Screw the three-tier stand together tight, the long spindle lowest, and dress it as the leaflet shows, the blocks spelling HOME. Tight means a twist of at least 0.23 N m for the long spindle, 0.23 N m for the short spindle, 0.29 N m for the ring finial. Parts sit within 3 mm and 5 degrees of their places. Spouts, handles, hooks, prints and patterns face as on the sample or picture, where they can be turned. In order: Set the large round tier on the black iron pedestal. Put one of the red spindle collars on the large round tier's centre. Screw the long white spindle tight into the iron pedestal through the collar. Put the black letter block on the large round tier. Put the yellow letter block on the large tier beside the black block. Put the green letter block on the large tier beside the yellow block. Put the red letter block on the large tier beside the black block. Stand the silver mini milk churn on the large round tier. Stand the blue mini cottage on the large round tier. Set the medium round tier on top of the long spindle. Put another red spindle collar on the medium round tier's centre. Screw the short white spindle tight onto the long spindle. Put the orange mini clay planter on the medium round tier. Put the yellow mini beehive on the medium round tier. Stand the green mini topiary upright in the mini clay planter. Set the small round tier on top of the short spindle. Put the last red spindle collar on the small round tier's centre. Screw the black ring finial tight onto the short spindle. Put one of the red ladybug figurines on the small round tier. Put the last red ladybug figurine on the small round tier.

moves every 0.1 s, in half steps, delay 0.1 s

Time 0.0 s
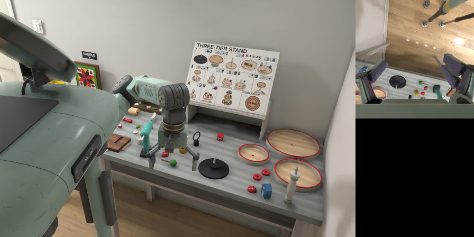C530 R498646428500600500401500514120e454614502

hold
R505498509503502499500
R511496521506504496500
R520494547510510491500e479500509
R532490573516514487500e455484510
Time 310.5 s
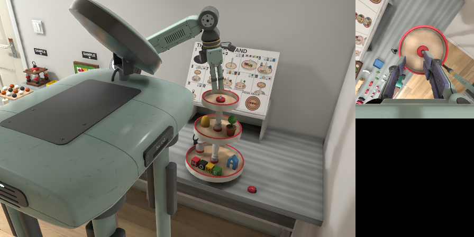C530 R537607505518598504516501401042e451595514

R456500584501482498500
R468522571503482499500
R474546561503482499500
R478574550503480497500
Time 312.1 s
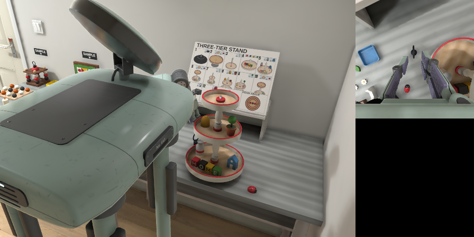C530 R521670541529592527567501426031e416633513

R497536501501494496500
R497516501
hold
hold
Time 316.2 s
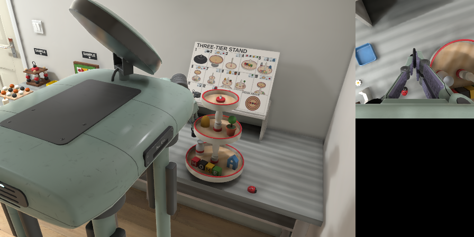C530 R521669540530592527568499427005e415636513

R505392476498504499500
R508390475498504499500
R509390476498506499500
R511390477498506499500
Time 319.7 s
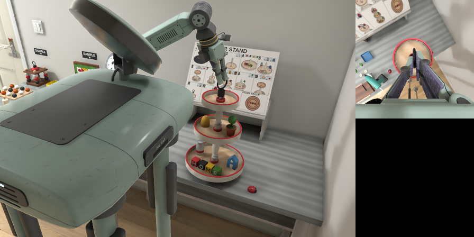C530 R541598499536592517555494417005e447593512

R500508500
R500506500
hold
R500500500
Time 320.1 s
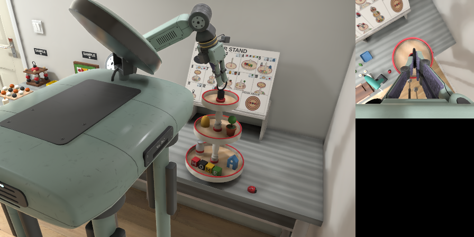C530 R540600499536591517555494417005e447594512

hold
hold
hold
hold
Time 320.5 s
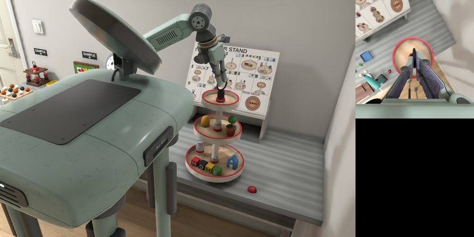C530 R540600499536592517555494417005e447594512

R499498502500516500500
R499498504500532500500
R499498504500540500500
R499498504500538500500
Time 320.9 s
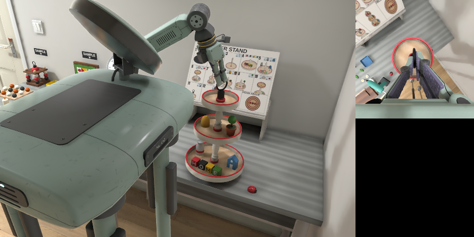C530 R540600499539592512543494410005e448597514

R499498504500538500500
R499498502502538501510
R501500503504532506507
R504500501506526511500
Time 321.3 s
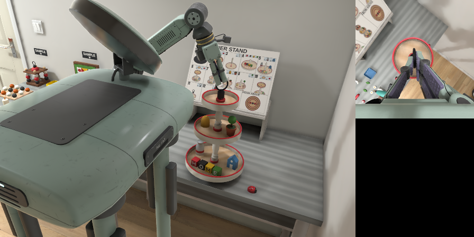C530 R540600500540592502517494402007e451603519

R506504500509526516500
R506504500508526518500
R506504502506526517500
R504502501507526516500
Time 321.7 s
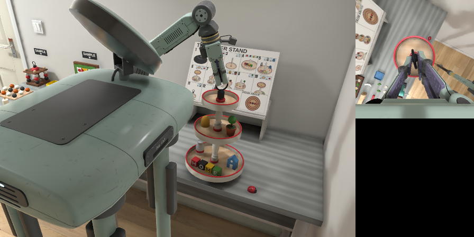C530 R541600500530595500499500400013e457602520

R506502502507526516500e527486496
R506504502508528514500e515478489
R504502501510542508500e504482489
R500500500512562503500e500492496
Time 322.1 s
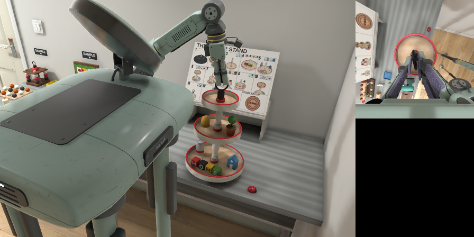C530 R542601500520598500479504402013e463599519

R500500500517584500500e501498498
R500500500522602500500e500500500
R500500500522612500500e500500500
R499500502522612500500e500500500
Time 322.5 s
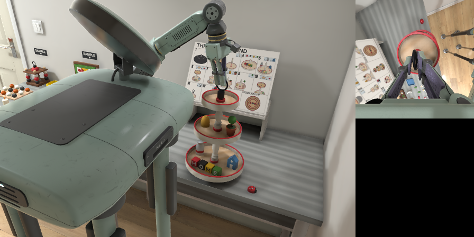C530 R542601500519598500426514434013e463598519

R499500502522612500500e500500500
R499500502523612501500e500500500
R500500500522612500500e500498500
R501500498522612500500e500500500
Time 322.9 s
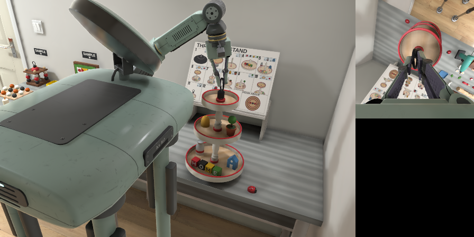C530 R542601501519598500402519509013e463598519

R501500498522614500500e501498498
R500500500522612500500e501498498
R502498501522612500500e500500500
R500498500522610500496e500500500
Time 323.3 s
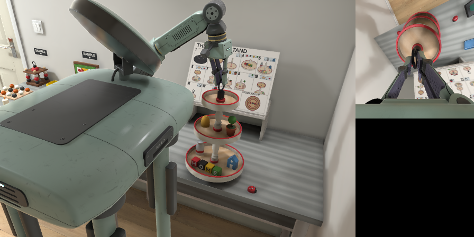C530 R542601500519598499439512578013e463598519

R501500498520596499500e500500500
R501500498515578500500e498500499
R500500500511556500500e500500500
R500500500506534500540e498500499
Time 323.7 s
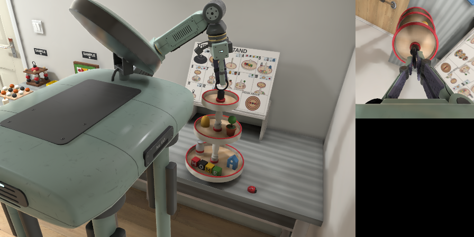C530 R542601500519598500498501600008e463598519

R500500500503508499540
R500500500498482499540
R500500500491456501540
R500500500487436501540
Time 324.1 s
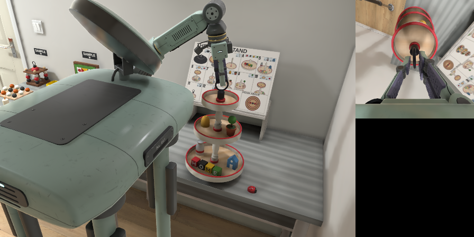C530 R542601500519598500498500600024e462597518

R500498500483414500536e481482484
R498498499479394498500e484484485
R500500500478386500500e490492492
R499502502478386500500e495496496
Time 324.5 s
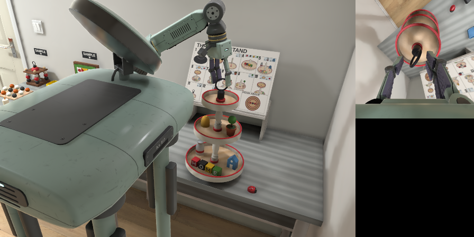C530 R542601500519598500438512578059e458593515

R500500500478386500500e500500500
R500500500477384499500e500502500
R500500500477384499500e502500501
R500500500477384499500e500500500
